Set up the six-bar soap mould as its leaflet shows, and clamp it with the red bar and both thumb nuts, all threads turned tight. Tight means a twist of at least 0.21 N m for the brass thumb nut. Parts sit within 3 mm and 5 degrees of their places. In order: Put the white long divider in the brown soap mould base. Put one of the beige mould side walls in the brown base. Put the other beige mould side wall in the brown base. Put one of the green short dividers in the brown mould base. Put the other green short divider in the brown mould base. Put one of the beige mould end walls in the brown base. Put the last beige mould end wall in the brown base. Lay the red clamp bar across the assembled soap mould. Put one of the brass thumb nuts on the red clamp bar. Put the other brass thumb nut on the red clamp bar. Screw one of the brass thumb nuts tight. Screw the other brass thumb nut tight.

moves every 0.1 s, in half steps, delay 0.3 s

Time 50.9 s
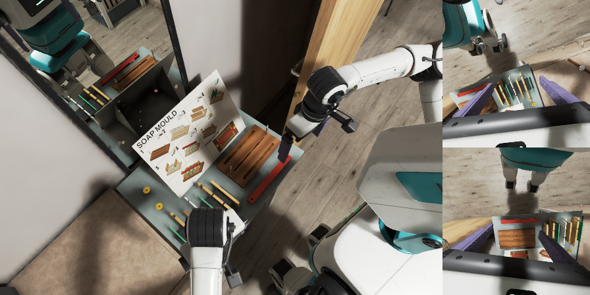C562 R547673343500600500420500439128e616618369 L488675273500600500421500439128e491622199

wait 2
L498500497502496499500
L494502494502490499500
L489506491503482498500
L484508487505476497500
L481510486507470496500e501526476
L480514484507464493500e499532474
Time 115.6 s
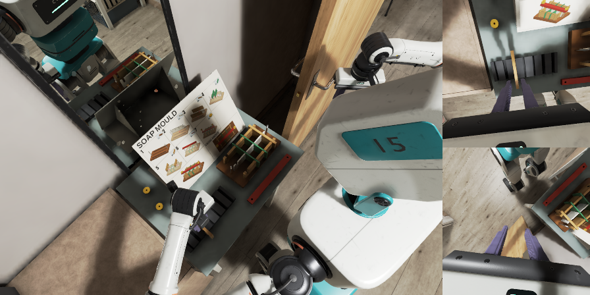C562 R593693389500600500401500510048e665647392 L470725296501600500565500576026e458667222

hold
L500500500
hold
L500500500
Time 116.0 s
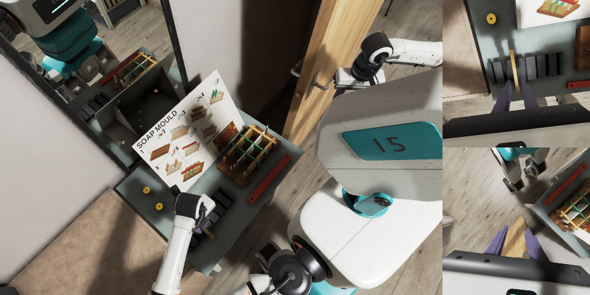C562 R593693389500600500401500510048e665646392 L470730296501600500565500576026e458667222

L500502500
L500516500
L502532499
L502542499
L500544500
L500538500
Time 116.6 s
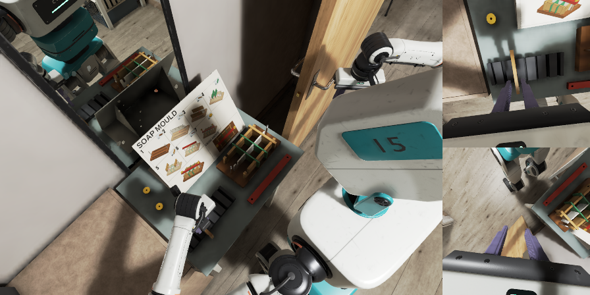C562 R593693389500600500401500510048e665646392 L470732296501600500565500576026e458668222

L500528500
L500514500
hold
L500500500
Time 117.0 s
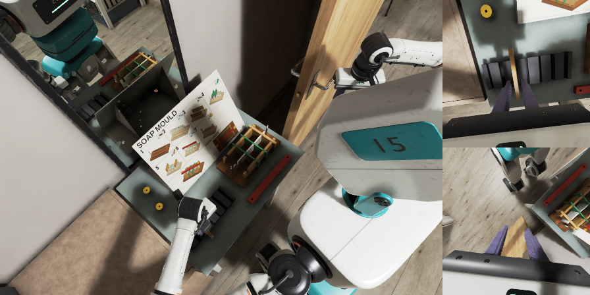C562 R593693389500600500401500510048e665646392 L470741296501600500565500576026e458669222

L500500500500500500474
hold
hold
hold
hold
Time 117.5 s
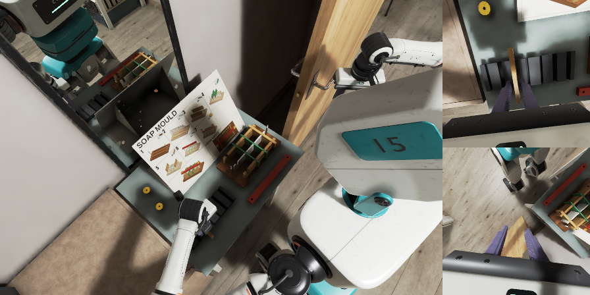C562 R593693389500600500401500510048e665646392 L470742296501600500565500576026e458670222

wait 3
L500476500
L501450502
L503422505
Re500500500 L509404518e488478525
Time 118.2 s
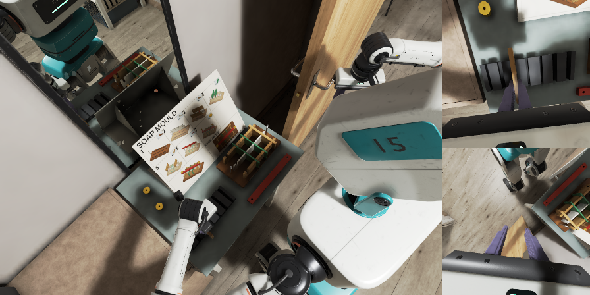C562 R593693389500600500401500510048e665646392 L470742296501600500565500576009e458669222

L529414548e473476568
L549436578e465480610
L561460596498500501500e468484632
L566478603e481482638
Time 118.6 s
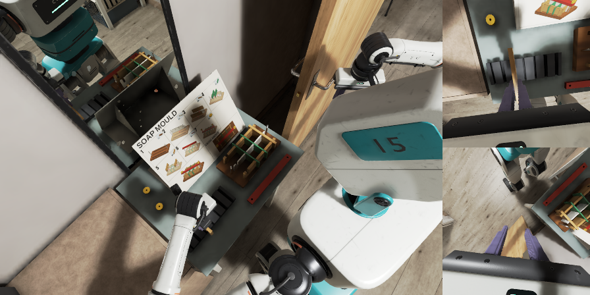C562 R593693389500600500401500510048e665646392 L472724299500600501564499576009e456665228

L568490606
L568498606
L566500607
L565504605
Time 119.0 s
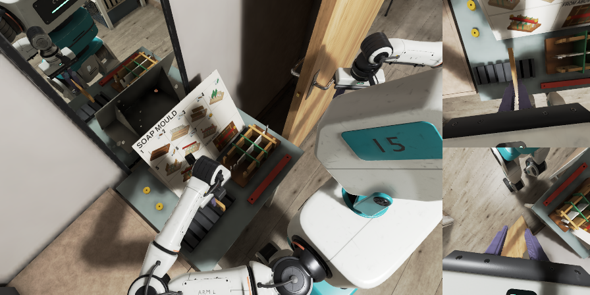C562 R593693389500600500401500510048e665646392 L486716320500600499565501576009e451661259

L561514596
L552524581
L530532549
L512536521
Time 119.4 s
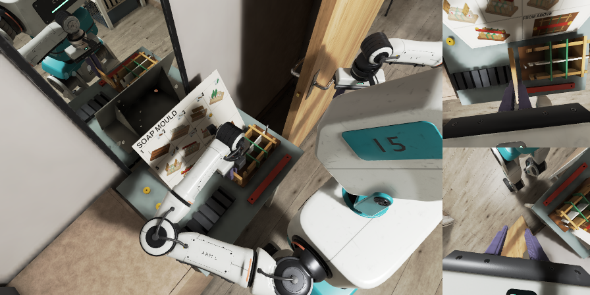C562 R593693389500600500401500510048e665646392 L500716343500600498565501576009e458660287

L502526506
L498512501
L498504501
hold
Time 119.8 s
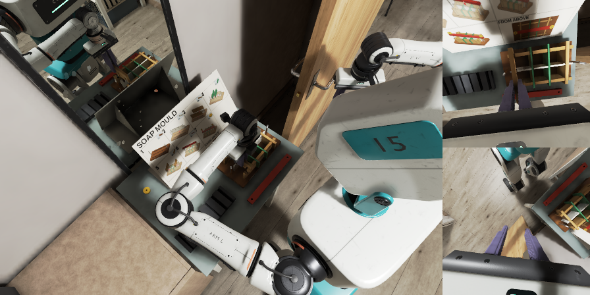C562 R593693389500600500401500510048e665646392 L506723352500600499564501576009e461663293

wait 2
L500502500
L500504500
L499506498
L499508498
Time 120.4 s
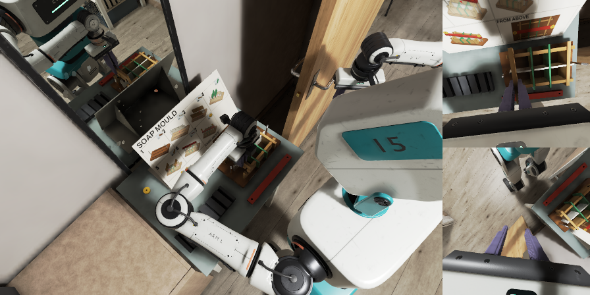C562 R593693389500600500401500510048e665646392 L506724352500600500565500576009e461664293

L500510500
L500512500
L500512500
L500510500
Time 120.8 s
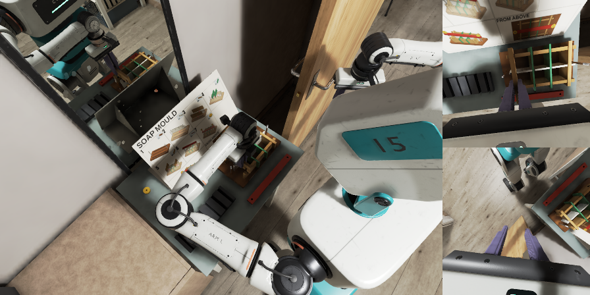C562 R593693389500600500401500510048e665646392 L506725352500600500565500576009e461665293

L500510500
L500510500
L500512500
L500512500
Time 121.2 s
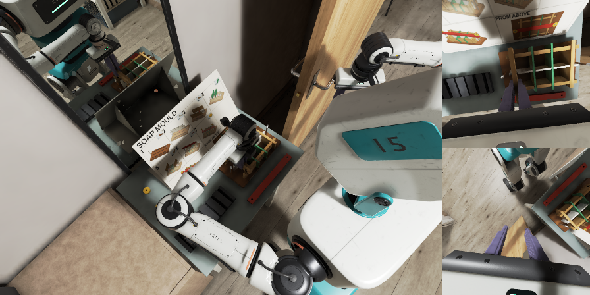C562 R593693389500600500401500510048e665646392 L506728352500600500565500576009e461666293

L500510500
L500510500
L500512500
L500512500
